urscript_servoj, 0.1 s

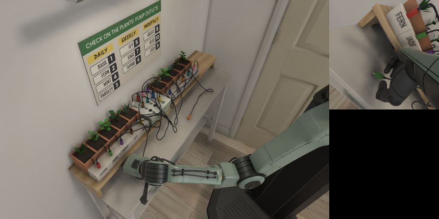R joints 26 26 85 -36 -87 23, 569 -379 26, -31 -17 -94, 47 -88 0, 13, tips 22 34 129, 23 79 131, 8 52 90, -13 48 80. Torso joints 580. Base. Camera 733 49 884, -39 -57 -72, -83 56 0
servoj([0.4590, 0.4465, 1.4797, -0.6229, -1.5253, 0.4025])
rq_move(227)
set_thumb([0.022, 0.034, 0.129])
set_index([0.023, 0.079, 0.131])
set_middle([0.008, 0.052, 0.090])
set_ring([-0.013, 0.048, 0.080])
set_torso([0.580])
set_base([0.000, 0.000, 0.0000])

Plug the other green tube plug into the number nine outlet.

servoj([0.4616, 0.4432, 1.4820, -0.6151, -1.5135, 0.3878])
set_thumb([0.023, 0.033, 0.128])
set_base([0.000, 0.000, -0.0001])
